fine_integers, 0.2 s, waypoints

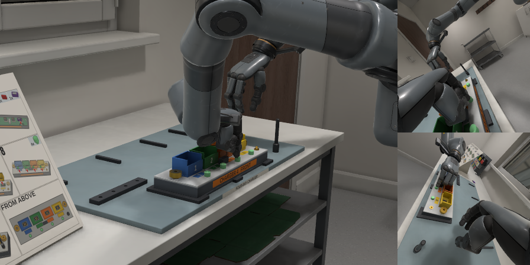R 511 -178 120, 0 1 -100, 47 88 1, 26, tips 17 26 123, 25 68 125, 6 68 124, -13 40 67. L 444 31 66, -5 -36 -93, -5 93 -36, 0, tips 24 -44 80, 24 -47 124, 6 -44 75, -13 -40 67. Base. Camera -139 1297 476, 45 -85 -26, -88 -48 4
51133,-17797,12037,-7588,-30458,-142,2572,1685,2569,12331,2542,6782,12456,560,6799,12447,-1308,3999,6680,44387,3139,6630,636,-30280,5615,0,2404,-4422,8035,2351,-4744,12369,560,-4408,7514,-1307,-3993,6716,0,0,0

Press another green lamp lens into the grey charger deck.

51260,-17822,12004,-7586,-30445,-139,2605,1691,2546,12333,2534,6800,12460,560,6849,12438,-1310,4010,6644,44401,3152,6611,655,-30317,5472,0,2403,-4434,8003,2351,-4944,12469,560,-4407,7503,-1331,-3959,6757,2,0,2
